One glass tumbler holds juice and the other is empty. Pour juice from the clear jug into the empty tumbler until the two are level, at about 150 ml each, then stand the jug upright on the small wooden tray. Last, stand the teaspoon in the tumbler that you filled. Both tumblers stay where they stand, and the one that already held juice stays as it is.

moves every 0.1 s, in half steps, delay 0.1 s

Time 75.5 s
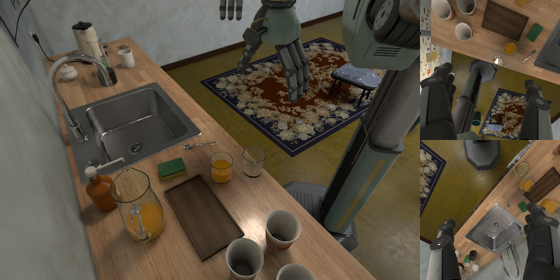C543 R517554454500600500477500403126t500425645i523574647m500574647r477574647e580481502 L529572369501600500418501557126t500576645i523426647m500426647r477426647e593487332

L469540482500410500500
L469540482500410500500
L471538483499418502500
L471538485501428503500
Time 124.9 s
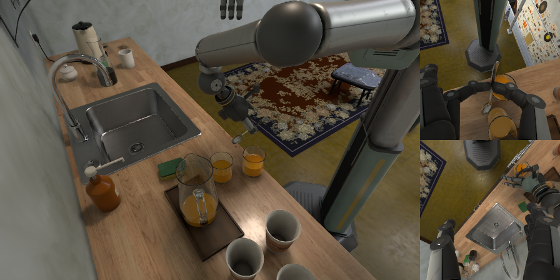C543 R517554454500600500477500403126t500425645i523574647m500574647r477574647e580481502 L534635405560579510519497402000t500513628i523407636m500495630r477406636e533538350

L551490465502506465500e487504520
L534494473503506468500e478496543
L521496481503504472500e475496550
L510498489501502480500e477502549
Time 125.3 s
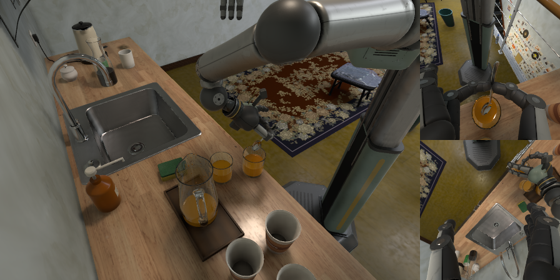C543 R517554454500600500477500403126t500425645i523574647m500574647r477574647e580481502 L545632397579561509515495401000t500513628i523407636m500495630r477406636e532537353

L507500495499502488500e484502537
hold
hold
hold
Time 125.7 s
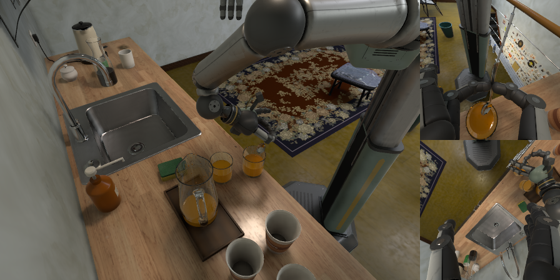C543 R517554454500600500477500403126t500425645i523574647m500574647r477574647e580481502 L546632395584553508513494401000t500513628i523407636m500495630r477406636e529537359

hold
L500504500
L498510499
L496518498503500499500
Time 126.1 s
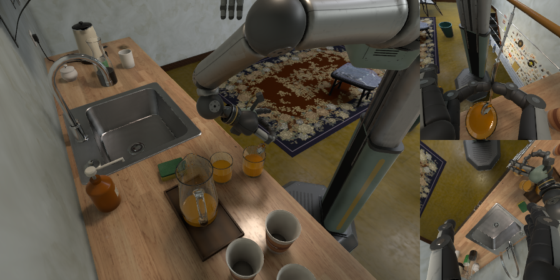C543 R517554454500600500477500403126t500425645i523574647m500574647r477574647e580481502 L546633395584553508513494401000t500513628i523407636m500495630r477406636e529537359

L495528497
L493538496504500502500
L492544498504500502500
L494544499
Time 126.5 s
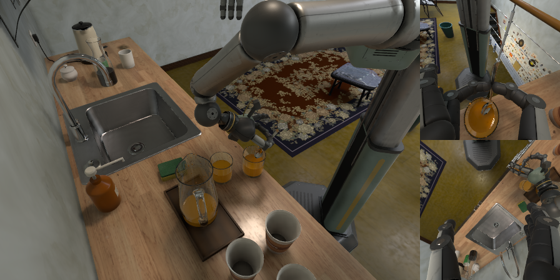C543 R517554454500600500477500403126t500425645i523574647m500574647r477574647e580481502 L544640394584553509513497401000t500513628i523407636m500495630r477406636e527543363

L493542501504500502500
L492536503
L492530503502500501500
L493524501
